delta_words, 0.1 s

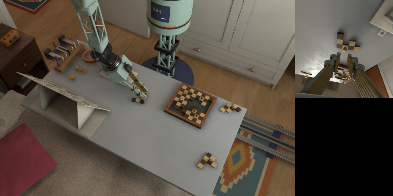R -43 1279 917, 57 81 -14, 24 0 97, 27. Camera 1350, -1 83 56, 100 1 0

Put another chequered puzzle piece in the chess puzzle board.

R down 11
